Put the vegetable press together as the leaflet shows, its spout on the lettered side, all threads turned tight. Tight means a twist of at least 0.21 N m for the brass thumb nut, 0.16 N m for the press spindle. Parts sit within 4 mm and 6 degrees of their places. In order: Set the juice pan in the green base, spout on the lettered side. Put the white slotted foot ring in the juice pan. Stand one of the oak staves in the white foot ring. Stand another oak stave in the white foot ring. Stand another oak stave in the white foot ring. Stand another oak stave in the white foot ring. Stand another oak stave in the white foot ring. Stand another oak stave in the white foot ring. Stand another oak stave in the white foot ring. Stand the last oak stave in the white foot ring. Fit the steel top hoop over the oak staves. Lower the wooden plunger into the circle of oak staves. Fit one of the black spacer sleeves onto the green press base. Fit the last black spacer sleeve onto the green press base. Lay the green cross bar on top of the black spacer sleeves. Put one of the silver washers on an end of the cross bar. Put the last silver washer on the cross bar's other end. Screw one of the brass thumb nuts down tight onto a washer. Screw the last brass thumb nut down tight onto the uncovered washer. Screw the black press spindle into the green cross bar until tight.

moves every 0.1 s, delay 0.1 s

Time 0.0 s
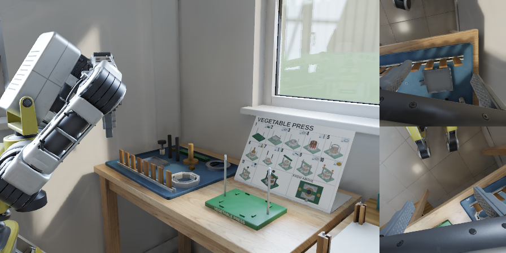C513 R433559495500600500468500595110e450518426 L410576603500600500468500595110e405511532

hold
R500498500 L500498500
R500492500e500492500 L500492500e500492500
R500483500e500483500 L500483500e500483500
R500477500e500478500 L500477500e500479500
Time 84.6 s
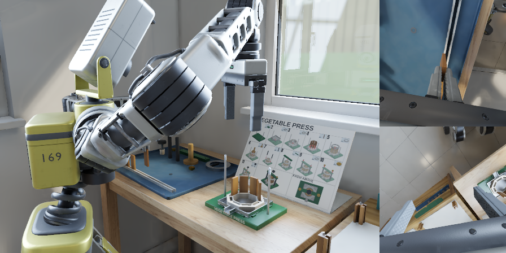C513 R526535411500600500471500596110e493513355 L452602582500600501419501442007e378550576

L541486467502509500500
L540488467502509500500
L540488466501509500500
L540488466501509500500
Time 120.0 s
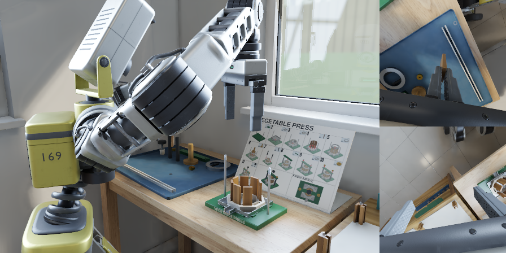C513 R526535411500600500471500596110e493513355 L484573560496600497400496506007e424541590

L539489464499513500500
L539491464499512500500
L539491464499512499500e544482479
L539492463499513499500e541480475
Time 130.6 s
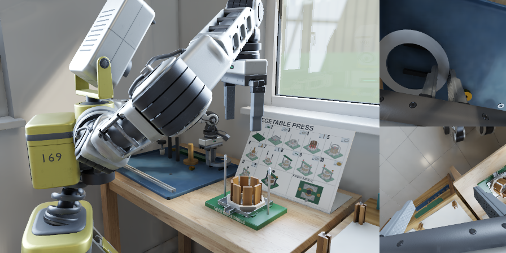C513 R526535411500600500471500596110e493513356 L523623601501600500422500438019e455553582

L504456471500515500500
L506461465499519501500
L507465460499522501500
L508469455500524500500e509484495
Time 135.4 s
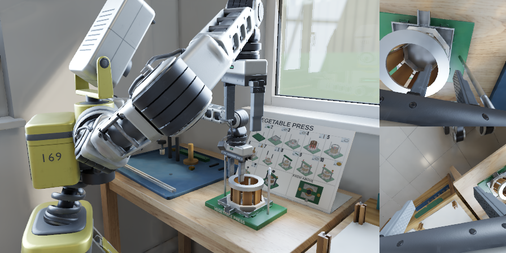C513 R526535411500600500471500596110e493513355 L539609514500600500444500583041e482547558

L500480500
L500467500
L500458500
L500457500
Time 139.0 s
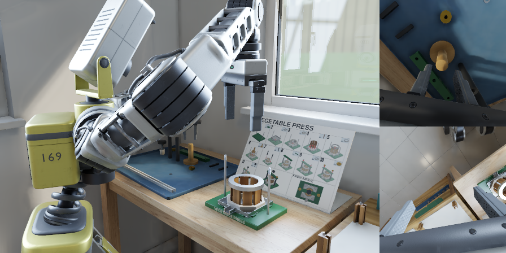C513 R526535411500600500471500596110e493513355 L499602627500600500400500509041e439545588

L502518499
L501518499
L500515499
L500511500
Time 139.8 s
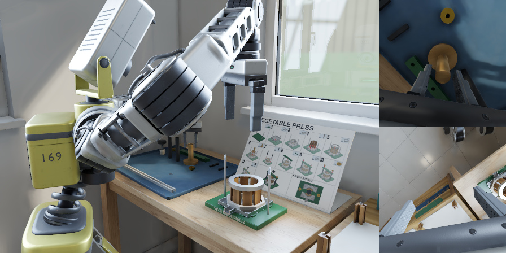C513 R526535411500600500471500596110e493513355 L499612627500600499400500509041e439549588

hold
L500499500500499500460
hold
hold
hold
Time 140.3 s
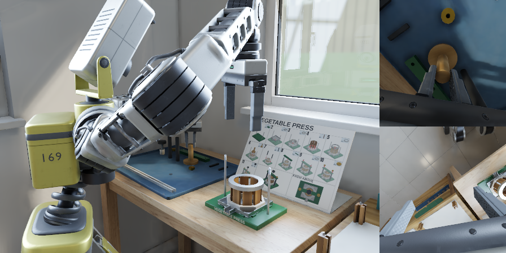C513 R526535411500600500471500596110e493513355 L499612627500600499400500508025e439549588

L500495499
L501485498
L503477492500501500500
L506474482
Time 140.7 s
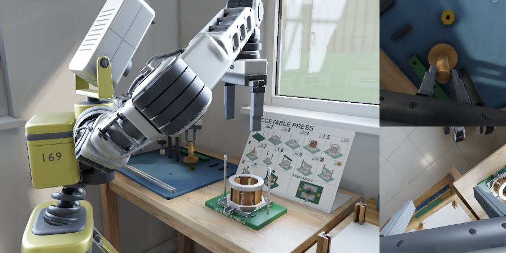C513 R526535411500600500471500596110e493513355 L500608626500600499400500508025e439548588

L510473472
L513472463500501500500
L515472458
L516473456500501500500
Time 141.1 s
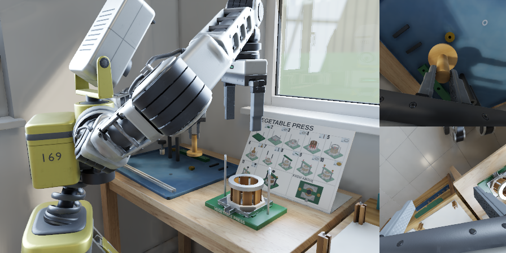C513 R526535411500600500471500596110e493513355 L505595612500600500400500509025e437544588

L516474455
L516475455499501500500e512489496
L517476455499502500500e516487494
L517478454
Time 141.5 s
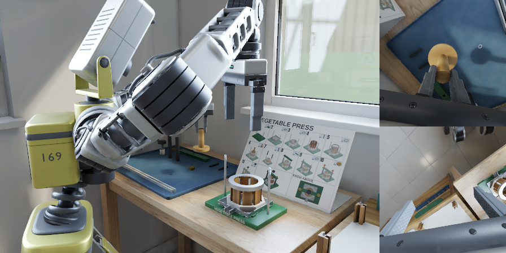C513 R526535411500600500471500596110e493513355 L512584593500600500401500511025e440540587

L517479453500501500500
L517479453500501500500
L517480453499502500500
L517481453
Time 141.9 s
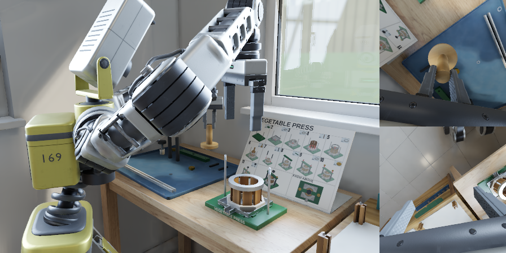C513 R526535411500600500471500596110e493514356 L520575572500600500401500513025e449535584

L517482452500501500500
L517483451500501500500
L517485451500501500500
L517486452500501500500e527487475
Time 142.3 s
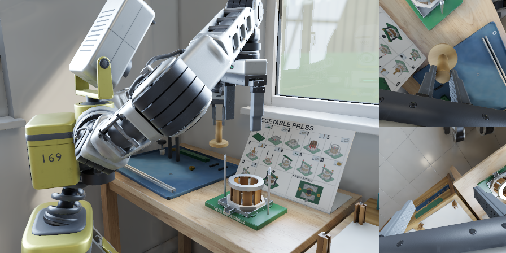C513 R526535411500600500471500596110e493514356 L528567551499600500401500515025e462531576

L518488451500502499500e527487472
L518491450e526490470
L518495450500501500500
L518498450499502500500
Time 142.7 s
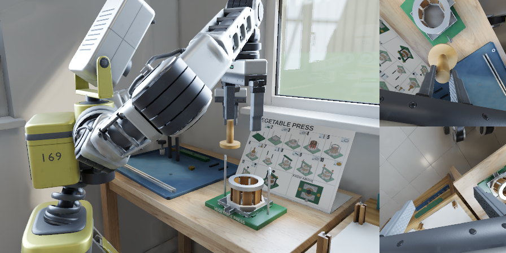C513 R526535411500600500471500596110e493513355 L537562529500600500401500517025e474526564

L517506452
L516515456500501499500
L513524465
L509531477
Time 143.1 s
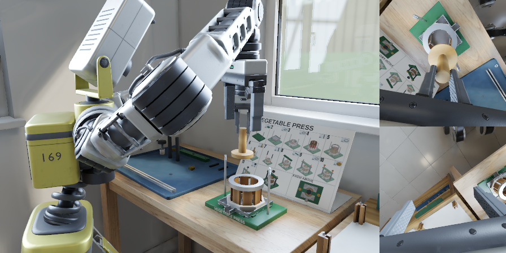C513 R526535411500600500471500596110e493513355 L545567508500600500402500519025e485526549

L504532488
L501527496500501500500
L500518500
L500508501
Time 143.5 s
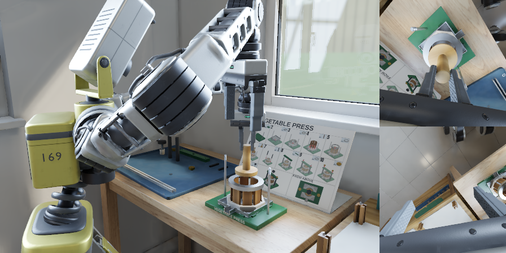C513 R526535411500600500471500596110e493513355 L546579504500600500402500519025e488532545

hold
hold
L500506500
L499512500
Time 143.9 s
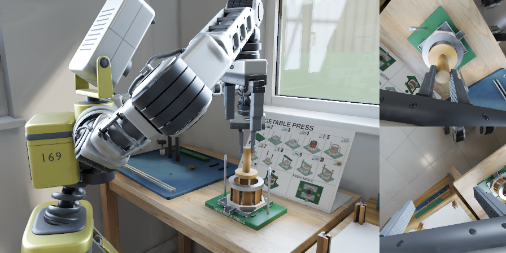C513 R526535411500600500471500596110e493513355 L546581504500600500402500519025e488533546

L499512500
L500508500
L500506500
L500507500
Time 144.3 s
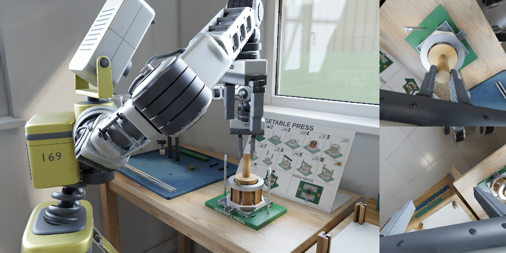C513 R526535411500600500471500596110e493513355 L546585504500600500402500519025e488535546

L500511500
L500515500
L500521500
L500525500
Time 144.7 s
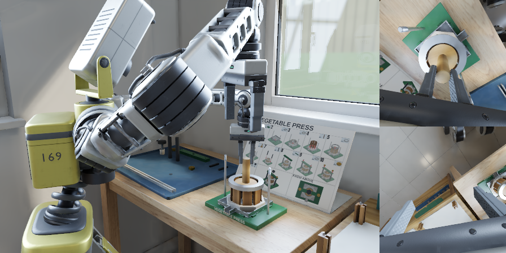C513 R526535411500600500471500596110e493513355 L546591504500600500402500519025e488538547

L500526500
L500524500
L500521500
L500516500
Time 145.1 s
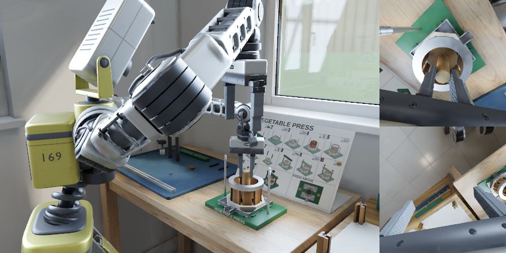C513 R526535411500600500471500596110e493513355 L546602504500600500402500519025e488543547

L500510500
L500507500
hold
L500501500
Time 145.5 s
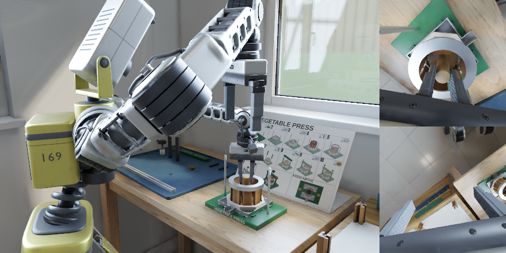C513 R526535411500600500471500596110e493513355 L546607504500600500402500519025e489546547

hold
hold
L500501500500500500511
hold
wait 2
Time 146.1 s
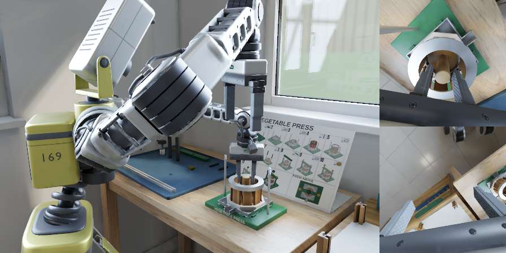C513 R526536411500600500471500596110e493513355 L546607504500600500402500519036e489546547

L500493500
L500480500
L498468505
L494462513500499500500
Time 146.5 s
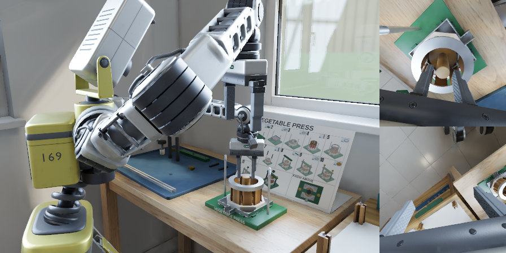C513 R526535411500600500471500596110e493513355 L546601504500600500402500519036e488544547

L489462522
L485466532500498500500
L482473539500497501500
L481479543500497501500e476488531
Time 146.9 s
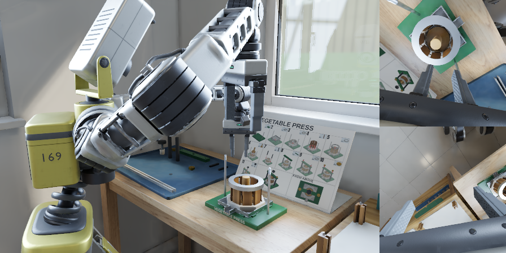C513 R526535411500600500471500596110e493513355 L541585515501600500401501517036e483536556

L480485545500498500500
L479488546500498500500
L478491547500497501500
L478494547500497501500
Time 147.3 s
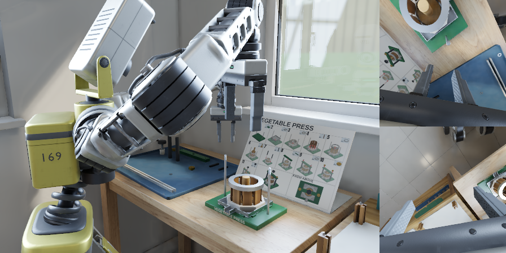C513 R526535411500600500471500596110e493513355 L531579535501600500401501513036e470533570

L479496547
L479497547500498500500
L478498547500497500500
L478499548501497500500
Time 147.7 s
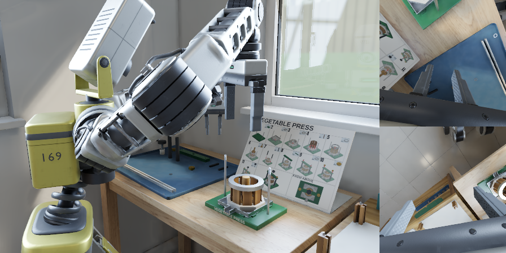C513 R526535411500600500471500596110e493513355 L521577556500600499400501509036e456534580

L479500547501497501500
L479502547500497501500e470503511
L478503548500497500500e472501509
L478504548
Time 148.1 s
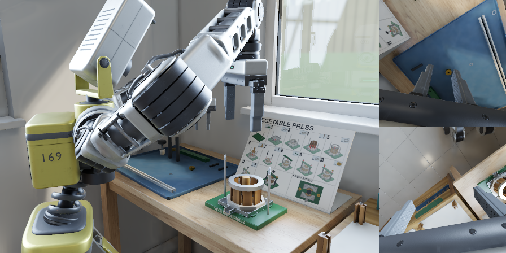C513 R526536411500600500471500596110e493513355 L511577577500600499400500505036e442536586

L478505547500498500500
L478506547500497501500
L479507547501497500500
L479508547501497500500
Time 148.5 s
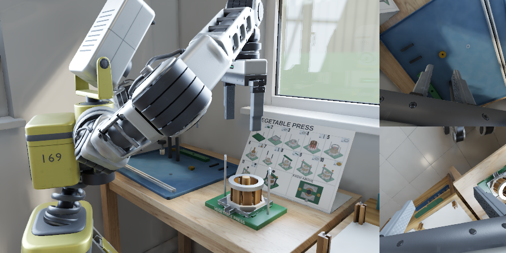C513 R526535411500600500471500596110e493514356 L500580598500600499400500501036e431539589

L479509546500497500500
L479510546500497500500
L479512545501498500500
L480514544501498500500
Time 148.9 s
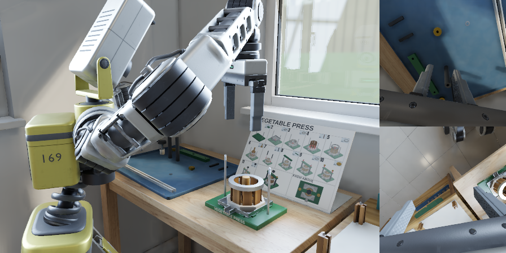C513 R526535411500600500471500596110e493514356 L490584619500600499400500497036e426541590

L482515539501498500500
L486516531501498500500
L491517520
L496518510
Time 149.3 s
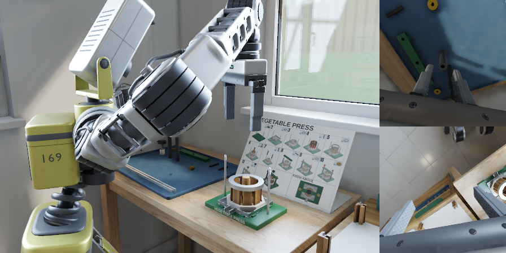C513 R526535411500600500471500596110e493514356 L483591634500600499400500494036e426543590

L499514503
L500506500
hold
hold
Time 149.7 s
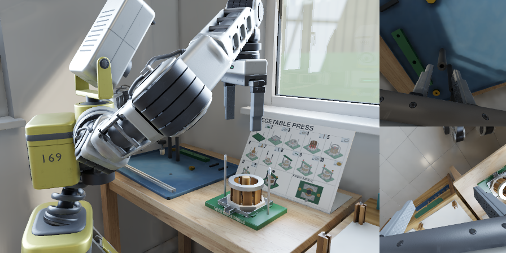C513 R526535411500600500471500596110e493514356 L482596636500600500400500494036e426544590

L501500500
L501507500
L501520501500499500500e503501500
L501528501
L501529500
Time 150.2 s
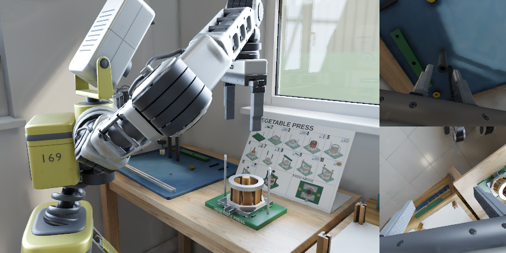C513 R526535411500600500471500596110e493513355 L482600636500600500400500493036e427544590

L500525500
L500518500
L500510500
hold
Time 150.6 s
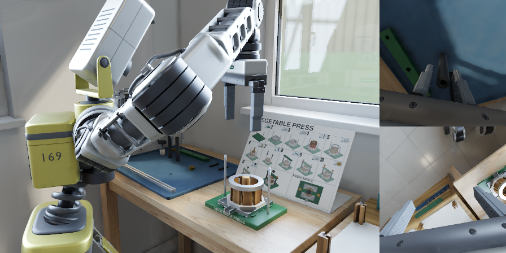C513 R526535411500600500471500596110e493513355 L483611636500600500400500493036e427547590

L500500500
hold
hold
L500500500500500500464
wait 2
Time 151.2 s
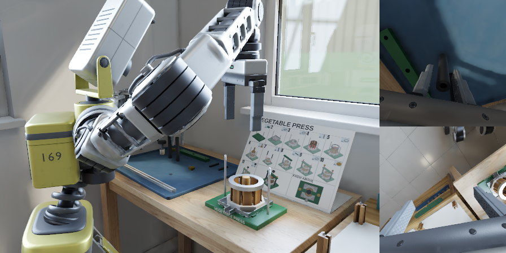C513 R526535411500600500471500596110e493513355 L483611636500600500400500493028e427547590

hold
L500493500
L500480500
L500473499
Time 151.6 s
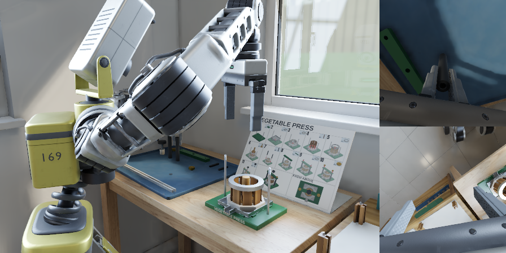C513 R526535411500600500471500596110e493513355 L483610636500600500400500493019e427547590

L501473497
L504476491
L508478481
L511478470
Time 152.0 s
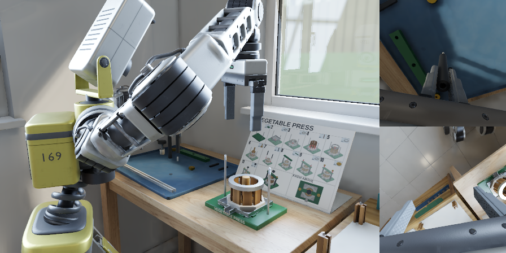C513 R526535411500600500471500596110e493513355 L484599634500600500400501493019e426544590

L515478462
L517478457
L518479455
L519481454
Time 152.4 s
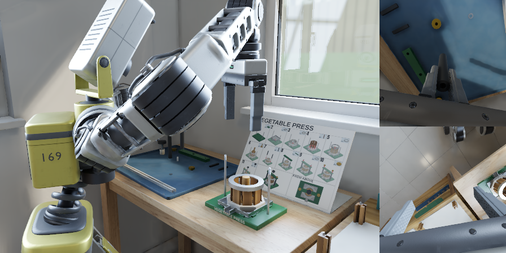C513 R526535411500600500471500596110e493513355 L490589618500600501400500493019e424542590

L519481454e510491498
L519482454
L519482453
L518484453
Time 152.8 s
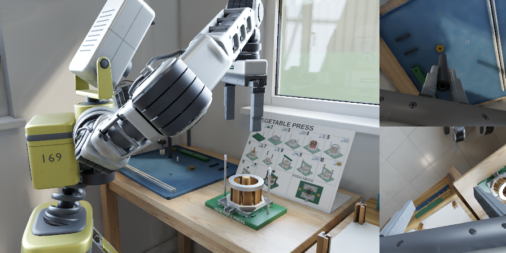C513 R526536411500600500471500596110e493514356 L499580598500600501400500493019e428539589

L518484453
L519484453
L519485453
L519486453
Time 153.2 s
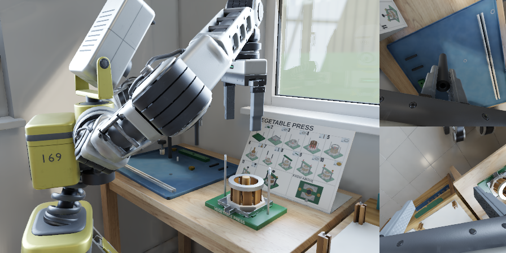C513 R526535411500600500471500596110e493514356 L507573577500600500400500493019e438536587

L519486453
L519486453e531486484
L519487453e532485481
L519488452499500500500e531487479
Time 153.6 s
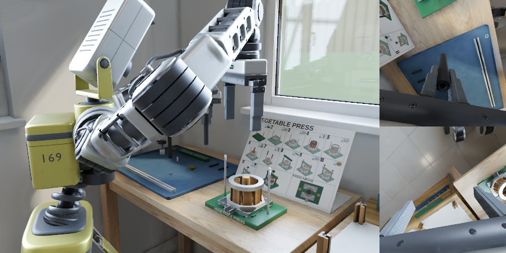C513 R526535411500600500471500596110e493513356 L516567556500600500400500493019e452531582

L519488452
L518490455
L517493458
L514496465
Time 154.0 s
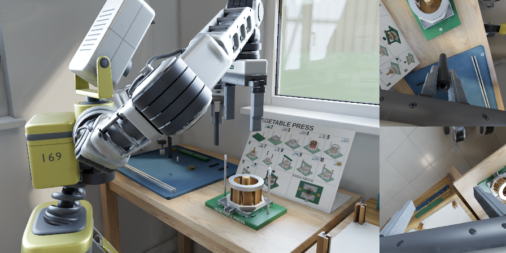C513 R526536411500600500471500596110e493513355 L525562536500600500400500493019e466526572

L510501474
L506503485
L503502494
hold
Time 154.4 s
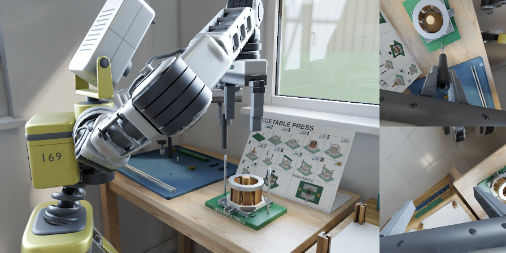C513 R526535411500600500471500596110e493513355 L530561524500600500400500493019e473524564

hold
hold
L500506497
L500513495
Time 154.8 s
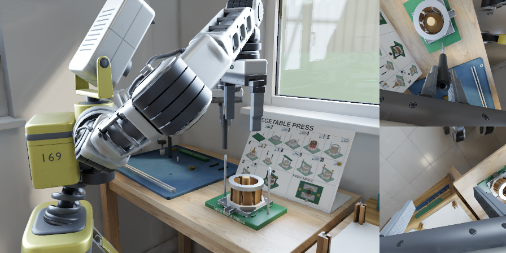C513 R526535411500600500471500596110e493513355 L530562523500600499400500493019e473524564

L500513496
L500509498
L500508500
L500508501
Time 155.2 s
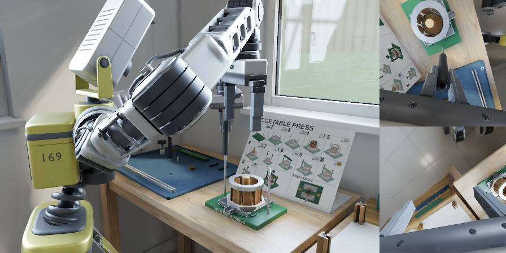C513 R526535411500600500471500596110e493513355 L530567522500600499400500493019e474527564

L500511500
L500515500
L500521500
L500527500
